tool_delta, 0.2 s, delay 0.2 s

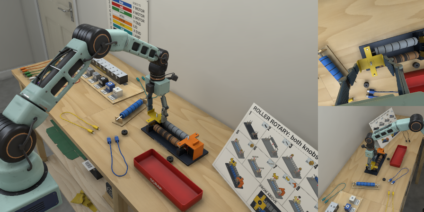R 7 799 1125, 0 100 0, 65 0 -76, 84. Base. Camera 888, 1 56 83, 100 -2 0

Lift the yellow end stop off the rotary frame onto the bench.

R492502466500500504491 B500500500
